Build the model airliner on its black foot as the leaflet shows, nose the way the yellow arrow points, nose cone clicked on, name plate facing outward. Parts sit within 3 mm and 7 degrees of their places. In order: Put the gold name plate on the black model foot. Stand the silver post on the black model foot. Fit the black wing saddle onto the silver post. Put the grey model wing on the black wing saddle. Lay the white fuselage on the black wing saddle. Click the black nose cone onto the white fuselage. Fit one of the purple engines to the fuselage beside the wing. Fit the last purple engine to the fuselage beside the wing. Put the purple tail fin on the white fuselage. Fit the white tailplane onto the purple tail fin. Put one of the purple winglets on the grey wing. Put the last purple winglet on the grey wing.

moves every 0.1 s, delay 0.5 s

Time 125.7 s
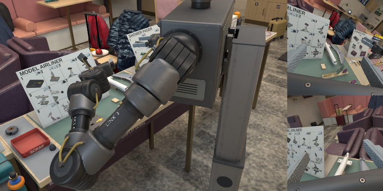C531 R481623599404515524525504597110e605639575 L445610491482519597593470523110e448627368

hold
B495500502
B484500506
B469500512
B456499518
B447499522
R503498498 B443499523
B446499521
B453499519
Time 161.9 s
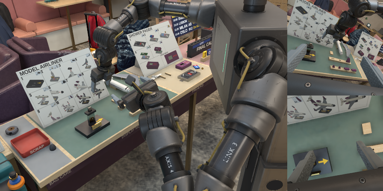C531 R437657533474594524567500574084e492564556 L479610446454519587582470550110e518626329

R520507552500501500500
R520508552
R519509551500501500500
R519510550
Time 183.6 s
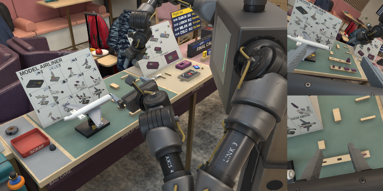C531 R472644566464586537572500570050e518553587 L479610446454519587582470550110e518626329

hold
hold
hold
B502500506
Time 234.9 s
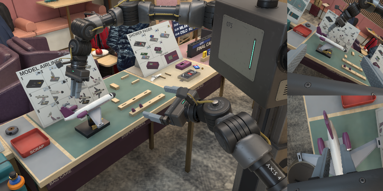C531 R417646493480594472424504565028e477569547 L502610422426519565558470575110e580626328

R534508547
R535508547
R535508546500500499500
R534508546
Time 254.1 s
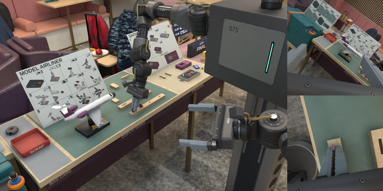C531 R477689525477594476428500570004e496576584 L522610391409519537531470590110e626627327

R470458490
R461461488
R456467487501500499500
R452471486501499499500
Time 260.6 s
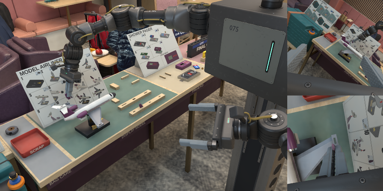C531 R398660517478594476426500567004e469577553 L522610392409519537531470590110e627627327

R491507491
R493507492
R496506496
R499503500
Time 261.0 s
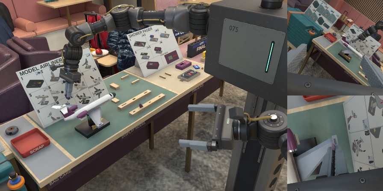C531 R398660516478595476426500567004e469577553 L521610391409519537531470590110e627627327

R501503501
R500503500
R499503499
R499503499
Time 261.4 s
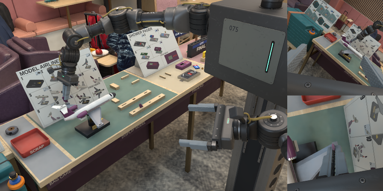C531 R395663513478595476425500567004e467578548 L521610391409519537531470590110e627627327

R500503500
R501503501
hold
hold
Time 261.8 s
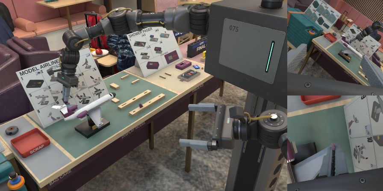C531 R395664513478594476426500567004e466579547 L522610392409519537531470590110e627627327

R500500500
hold
hold
R501502500
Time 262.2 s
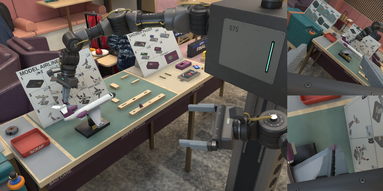C531 R395666513478595476425500567004e466580546 L522610391409519537531470590110e627627327

R501504500500501500515
hold
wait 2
R501498500
R502488501
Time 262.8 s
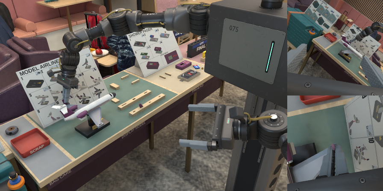C531 R395666513478595476426500567004e466580547 L522610391409519537531470590110e627627327

R505477501
R521473504
R539477508500500500510
R550485511
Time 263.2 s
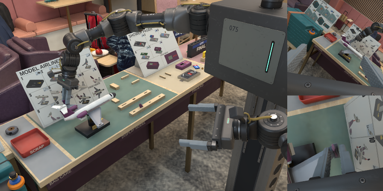C531 R395667513478595476426500567019e466580547 L522610391409519537531470590110e627627327

R554492511
R556497511500500499500
R556500510
R555503509500500499500
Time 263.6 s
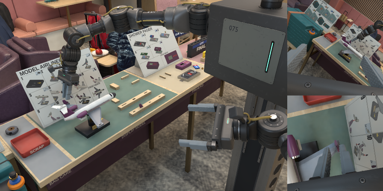C531 R398660514478594476426500567019e469577553 L521610391409519537531470590110e627627327

R556504510500501499500
R556505511e533496525
R555507511e534498523
R555509511500500499500e533497521
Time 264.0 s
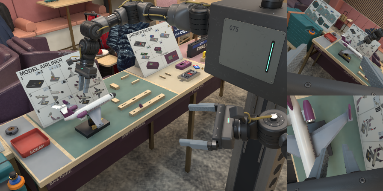C531 R420655519477594476426499568029e482573572 L522610392409519537531470590110e627627327

R554510510500500499500e533495519
R553512510e532495517
R553515510500501499500e531495514
R550519510e526494511
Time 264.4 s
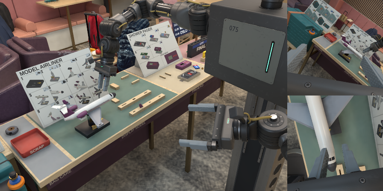C531 R443657525477595477427499569029e496571585 L522610391409519537531470590110e626627327

R547524509500500499500e522498509
R534526507e513501505
R521524504e505505502
R509515502
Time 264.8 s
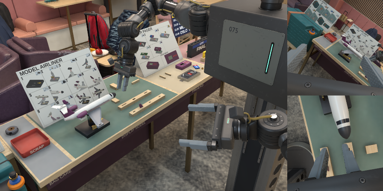C531 R465661530478595478427499569029e510569593 L521610391409519537531470590110e626627327

hold
R501501500
R501500500
R500501500
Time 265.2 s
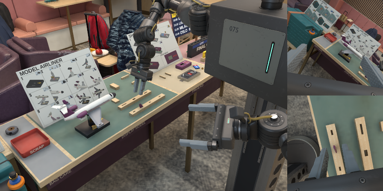C531 R484670534478595478428500569029e519568597 L522610391409519537531470590110e626627327

R500511500
R500521499e481504494
R500527500e471502489
R500528500e467503486
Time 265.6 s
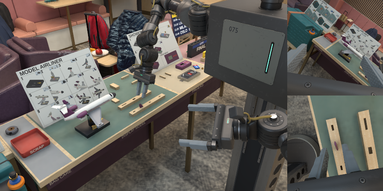C531 R486674535479595478428500569029e519569597 L521610391409519537531470590110e626627327

R501523500e473505487
R501517500
R501508501
hold
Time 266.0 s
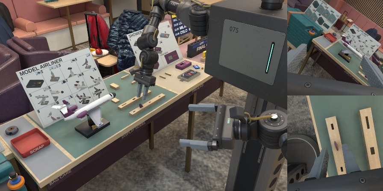C531 R486679535479595478428500569029e515570596 L522610391409519537531470590110e626627327

hold
R500500500500500500471
hold
hold
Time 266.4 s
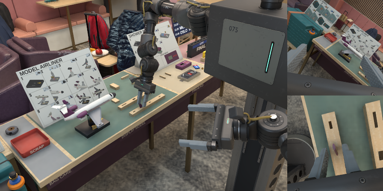C531 R486689535479595478428500569029e504572590 L521610391409519537531470590110e626627327

hold
hold
hold
R500498499
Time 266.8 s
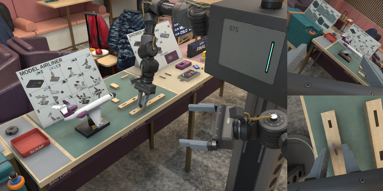C531 R486689535479595478428500569026e504572590 L522610391409519537531470590110e626627327

R500492499
R500484499e509490505 Le500500499
R497474495
R493468489
R484467478
